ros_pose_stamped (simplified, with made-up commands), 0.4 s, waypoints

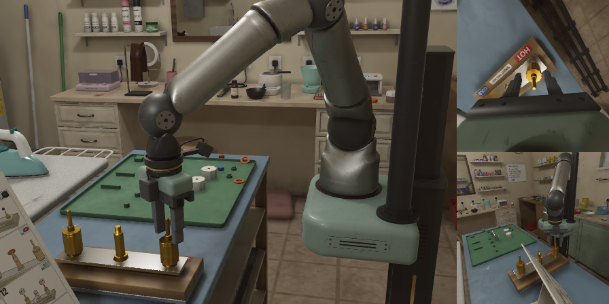R 364 422 113, 0 0 -100, -82 57 0, 48. Base. Camera 48 1176 538, 24 -92 -32, -97 -24 -3
pose: {position: {x: 0.3638, y: 0.4223, z: 0.1134}, orientation: {x: -0.461, y: 0.887, z: 0.001, w: 0.001}}
gripper: {position: 0.0478}
base: {forward: 0.0000, left: 0.0000, turn_left: 0.000}

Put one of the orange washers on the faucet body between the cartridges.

pose: {position: {x: 0.3590, y: 0.3592, z: 0.1334}, orientation: {x: -0.536, y: 0.844, z: -0.001, w: 0.002}}
base: {forward: 0.0000, left: -0.0001, turn_left: 0.000}
